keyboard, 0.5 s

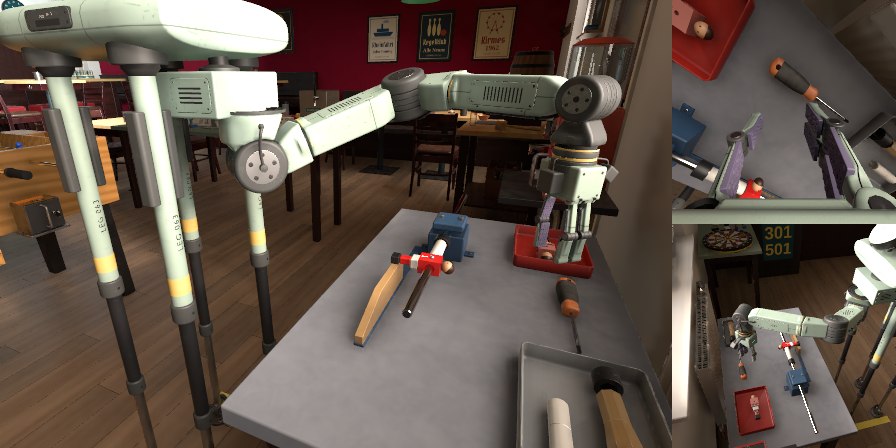R 383 281 608, 0 100 0, 22 0 -98, 53. Base. Camera 1177, 0 36 93, 100 1 0

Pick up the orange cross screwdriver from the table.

> d36 f25 s4 q45
